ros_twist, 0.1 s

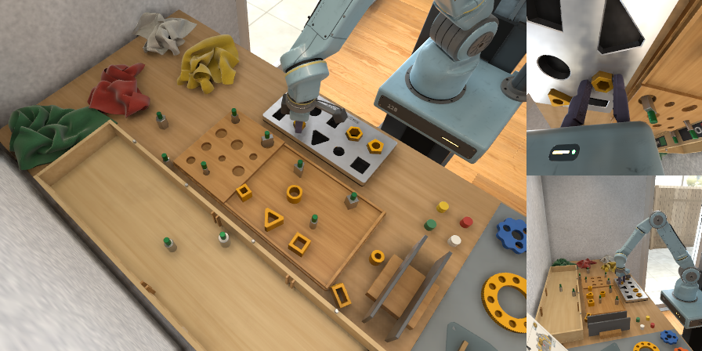R 479 -158 37, 0 0 -100, 85 52 0, 34. Base. Camera 918 157 737, -35 -36 -87, -68 73 -3

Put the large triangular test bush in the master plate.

twist: {linear: {x: 0.020, y: 0.002, z: 0.089}, angular: {x: 0.00, y: 0.00, z: 0.00}}
gripper: {position: 0.034}
cmd_vel: {linear: {x: 0.000, y: 0.000}, angular: {z: 0.00}}
